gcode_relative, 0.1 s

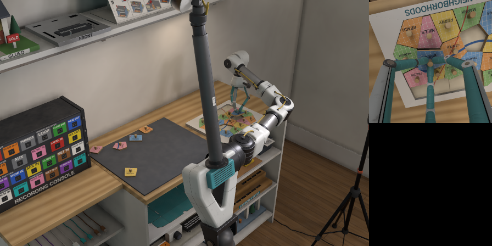R 459 -674 60, -7 6 -100, 67 74 0, 9, tips 0 -11 199, 9 5 199, -10 5 199. Base. Camera -839 1088 1332, 59 -61 -53, -72 -69 0

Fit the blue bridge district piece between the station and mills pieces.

G91 G1 X0.4 Y0.1 Z-4.3 A0.1 B-0.1 C0.1 S0.0
